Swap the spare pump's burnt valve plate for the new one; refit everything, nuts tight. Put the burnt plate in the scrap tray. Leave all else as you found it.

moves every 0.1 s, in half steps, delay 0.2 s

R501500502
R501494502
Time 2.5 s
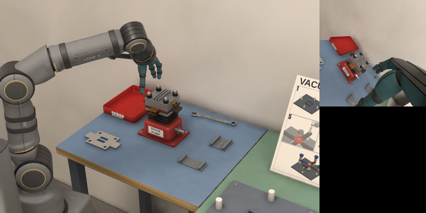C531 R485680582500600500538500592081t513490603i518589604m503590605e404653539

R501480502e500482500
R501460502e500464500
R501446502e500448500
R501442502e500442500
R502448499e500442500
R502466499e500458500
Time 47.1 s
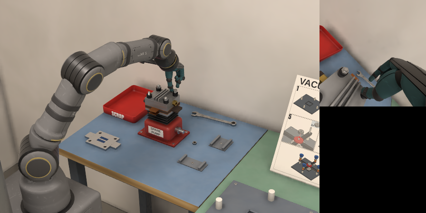C531 R504711632499600500557500582011t516522605i513554605m506537562e445652547

R521500469t492503499
R500500452t490505499
R480500452t490509498
R467500471t498504500
R468500492t501500500
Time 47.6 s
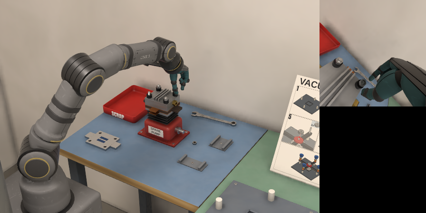C531 R507711626500600500558500582012t512522604i513556606m506537562e445652545

R473500508
R473500514t502499500
R471498518i501496499
R481498531i501492498
R505498546i502489498
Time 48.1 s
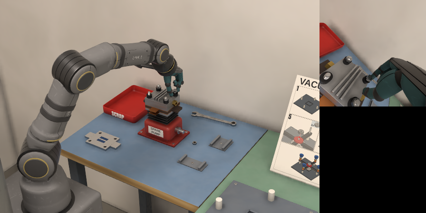C531 R502711625500600500558500581014t512523604i511563606m506537562e440649543

R528500547i501490498
R535502530i500498500
R532502508i500502501
R527500492
R528498485
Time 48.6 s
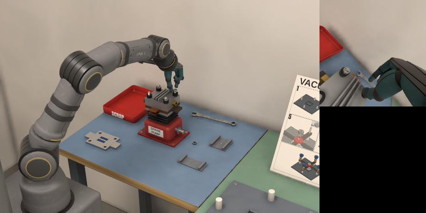C531 R504711632499600500557500582010t514522605i513553605m506537562e444651547

R531500482t495502500
R521500469t491503499
R501498449t490505499
R481498449t489509498
R468500468t497504499
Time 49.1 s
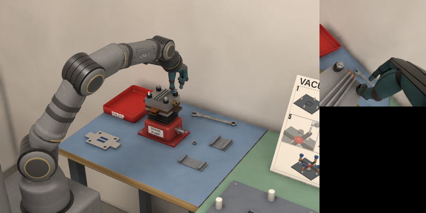C531 R507711628500600500558500582016t516518605i513555605m506537562e446652546

R468500492t501500500
R474500510
R472500517
R470500520
R476500524500508500500i502493499
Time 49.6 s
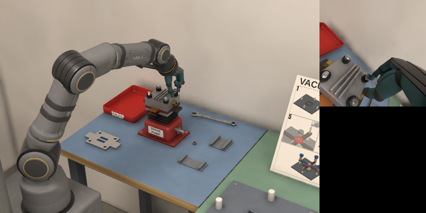C531 R503711624500600500558500582013t512523604i512560606m506537562e440649543

R492500530500522500500i501490498
R513500523500538500500
R528498509500548500500i500499500
R531498495500544500500i500502500
R524496489500530500500
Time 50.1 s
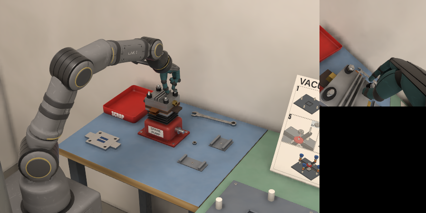C531 R501711629500600500567500574010t512523604i513553605m506537562e438648546

R513498494i500501500
hold
hold
hold
Rt501502500i500499500
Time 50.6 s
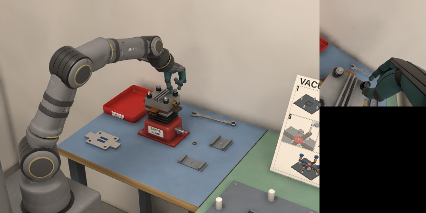C531 R504711628500600500579500562010t512523604i513555605m506537562e437649549

Rt501505500i500497500
hold
Rt500504500i500497500
Rt500499500i500496500
hold
Rt500501500i499500500
Rt500507498i500498499
Rt501512497i501494498m500500497
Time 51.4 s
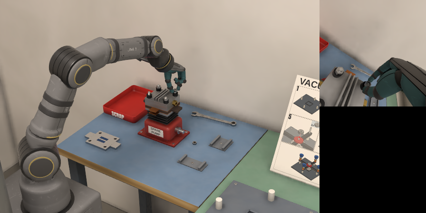C531 R504711628500600500578500562006t513525605i513551605m506537562e437649549

Rt501512497i502491497
Rt501511497
Ri501491497m500500497
hold
Rt501510497m500500497
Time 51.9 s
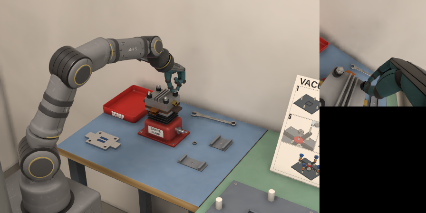C531 R504711628500600500578500562002t513529604i514550605m506537559e437648549

R502498499500498500500
R500498500500484500500m500500497
R500498500500470500500
R500498500500458500500e531510475
R502498499500452500500m500501498
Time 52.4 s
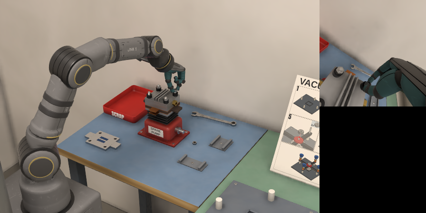C531 R504711628500600500577500563002t513528604i513550605m506537556e438649549

R502498499500450500500
R503496501500448500500
R501496502500448500500
R501494502501448502500
R502492499503452501500
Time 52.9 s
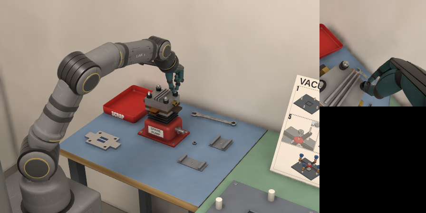C531 R504711628500600499555500584003t513529604i513550605m506538553e444651544

R502490499503458501500
R502488499502468499500
R499484498500476500500
R495476489
R488468473
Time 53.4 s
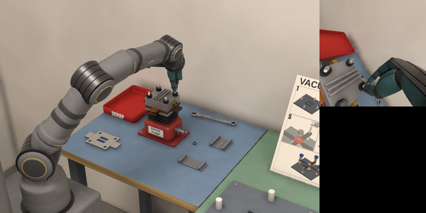C531 R504709628500600500526500597003t513529604i513550605m506538553e452656541

R476466443
R466470414
R456478393
R452494383
R457532399498502501500e419466447
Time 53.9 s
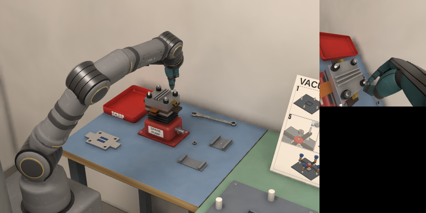C531 R501704621500600500520500598003t513529604i513550605m506538553e448653535

R466574419
R478608446
R485624463499502503500
R488632474
R491634480
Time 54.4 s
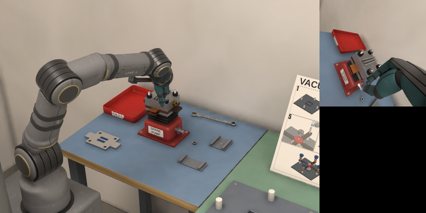C531 R493711603501600500521500598003t513529604i513550605m506538553e434647525

R492632482
R493626484
R492612488
R493596490
R498572495499502498500
